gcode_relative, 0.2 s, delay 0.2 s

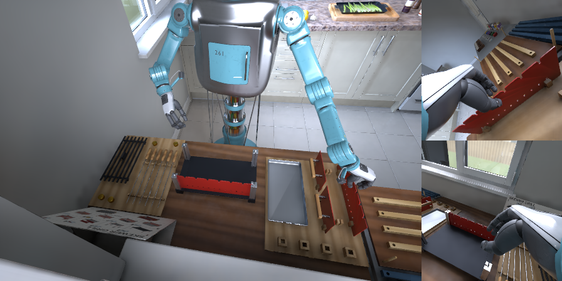R 458 -98 304, -1 51 -86, 98 18 9, 26, tips 16 26 124, 21 67 125, 4 67 125. L 441 626 124, -1 8 -100, 18 -98 -9, 18, tips 16 -30 125, 21 -63 125, 4 -64 126. Base. Camera 996 273 921, -59 -28 -76, -34 94 -8

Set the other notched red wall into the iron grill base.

T1 G91 G1 X0.0 Y0.0 Z0.0 A0.0 B0.0 C0.0 S26.1
T2 G91 G1 X-0.3 Y0.0 Z-7.4 A0.0 B0.0 C0.0 S3.0
T2 M100 (thumb) 0.3 -2.0 0.1
T2 M100 (index) 0.0 2.3 0.1
T2 M100 (middle) 0.0 3.1 0.1
